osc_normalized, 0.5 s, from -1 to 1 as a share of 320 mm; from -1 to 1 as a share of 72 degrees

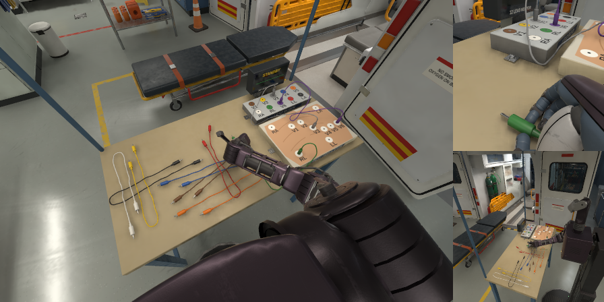R 507 -286 849, 56 9 -82, 16 -99 0, 5, tips 15 25 91, 15 49 92, 6 36 63, -8 34 56, -18 33 50. Base. Head -28 57. Camera 112 -35 1494, 48 -25 -84, -47 -88 0

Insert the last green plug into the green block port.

[-0.001, 0.001, 0.002, 0.000, 0.000, 0.000, 0.80, 0.002, -0.010, -0.002, -0.002, 0.024, 0.001, 0.000, 0.000, 0.000, 0.000, 0.000, 0.000, 0.000, 0.000, 0.000, 0.000, 0.000, 0.000, 0.000, 0.000]
